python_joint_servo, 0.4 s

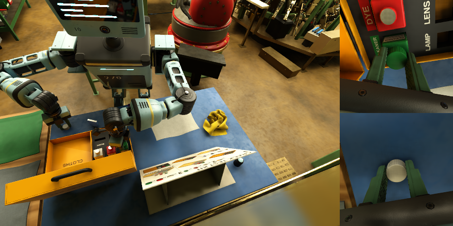R joints 109 72 -87 136 -97 88 -145, 361 -296 16, 1 0 -100, -49 87 -1, 29. L joints 118 17 -84 90 89 -96 155, 512 38 81, 0 1 -100, -99 14 0, 29. Torso joints 380. Base. Camera 880 196 812, -60 8 -80, 6 100 6
right.servo_j([1.901, 1.253, -1.515, 2.376, -1.696, 1.533, -2.532])
right.gripper.move(0.029)
left.servo_j([2.061, 0.297, -1.464, 1.577, 1.557, -1.679, 2.705])
left.gripper.move(0.029)
torso.move(0.380)
base.move(0.000, 0.000, 0.000)

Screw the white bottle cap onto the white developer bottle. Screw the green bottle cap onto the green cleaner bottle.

right.servo_j([1.901, 1.252, -1.515, 2.375, -1.697, 1.533, -2.532])
right.gripper.move(0.000)
left.servo_j([2.048, 0.296, -1.457, 1.578, 1.543, -1.682, 2.274])
left.gripper.move(0.000)
